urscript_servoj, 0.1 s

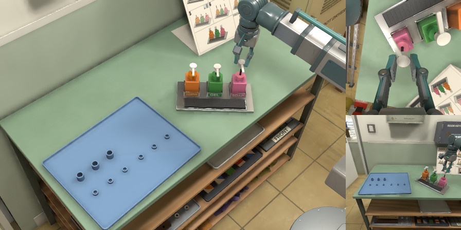R joints -8 100 55 55 0 -100 75, 606 76 173, 0 0 -100, 92 39 0, 24. Torso joints 612. Base. Camera -8 992 1184, 46 -44 -77, -68 -73 1
servoj([-0.1346, 1.7452, 0.055, 0.055, 0.0013, -1.7407, 1.3013])
rq_move(191)
set_torso([0.612])
set_base([0.000, 0.000, 0.0000])

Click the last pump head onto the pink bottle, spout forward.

servoj([-0.1299, 1.7304, 0.053, 0.053, 0.0012, -1.7256, 1.3315])
rq_move(211)
